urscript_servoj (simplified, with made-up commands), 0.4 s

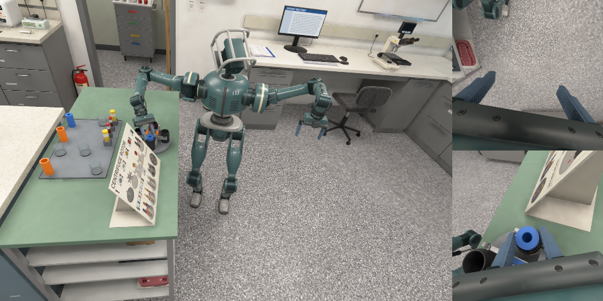R joints 95 114 -101 126 -68 49 -43, 347 -380 111, 52 46 -72, 68 -73 2, 41. L joints 12 115 4 100 117 -100 11, 335 473 284, 0 0 -100, 0 100 0, 110. Torso joints 383. Base. Camera 1432 38 1034, -76 2 -65, -9 99 13
right: servoj([1.6572, 1.9902, -1.7686, 2.1961, -1.1944, 0.8506, -0.7431])
right: rq_move(159)
left: servoj([0.2014, 1.9985, 0.0640, 1.7455, 2.0397, -1.7529, 0.1901])
left: rq_move(0)
set_torso([0.383])
set_base([0.000, 0.000, 0.0000])

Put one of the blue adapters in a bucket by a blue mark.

right: servoj([1.6602, 1.9936, -1.7493, 2.1928, -1.1852, 0.8720, -0.7412])
right: rq_move(139)
